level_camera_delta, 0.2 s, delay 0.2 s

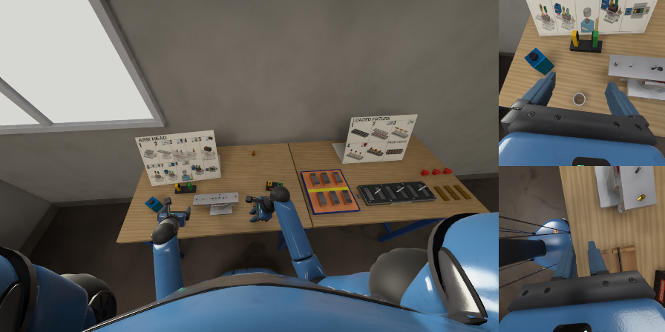R 17 773 283, -44 90 -3, -7 0 100, 26. L -339 746 303, -24 71 67, 97 24 9, 94. Base. Camera 889, 0 80 60, 100 0 0

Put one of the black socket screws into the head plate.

R534552539503500457500 L500500501 B500500500
